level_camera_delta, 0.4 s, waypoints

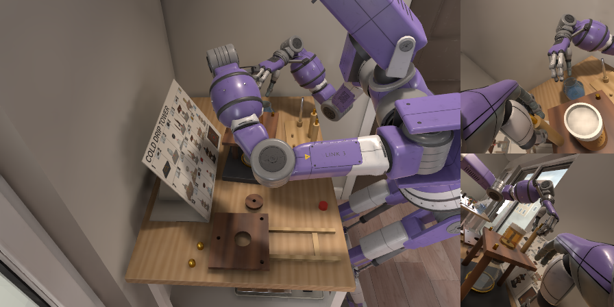R 82 631 1007, -40 80 -44, -54 -60 -59, 76, tips 15 1 125, 24 92 126, 6 92 126, -10 40 66. L -26 555 844, 2 100 4, 6 4 -100, 17, tips 16 -30 124, 24 -62 126, 6 -62 125, -10 -41 62. Base. Camera 827, -4 68 73, 100 5 0

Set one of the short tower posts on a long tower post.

R500500500501500499500t500500500i500500500m500500500r500500500 L499499501500500500499t500501501r500500500 B500500500
